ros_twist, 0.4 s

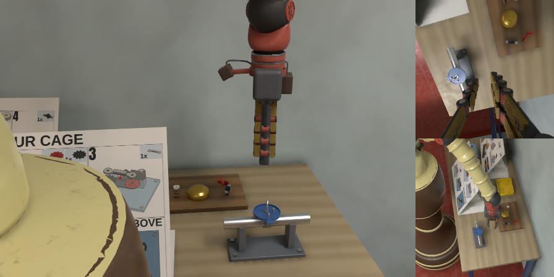R 583 -138 182, -1 -1 -100, 96 27 -1, 26. Camera -101 -314 516, 84 37 -40, 40 -92 -2

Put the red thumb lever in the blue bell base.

twist: {linear: {x: 0.171, y: 0.198, z: -0.121}, angular: {x: 0.00, y: 0.01, z: -1.06}}
gripper: {position: 0.016}
